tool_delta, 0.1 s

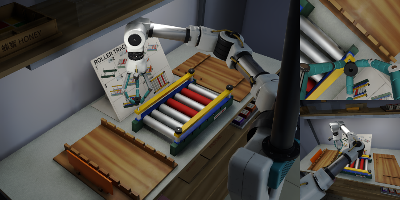R -58 836 1092, 0 100 0, -89 0 46, 23, tips 0 -17 199, 16 10 199, -17 9 199. Base. Camera 1815, -1 61 79, 100 1 0

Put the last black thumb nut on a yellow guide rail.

R498499500500500500485t500509497i487493496m515492495 B500500500
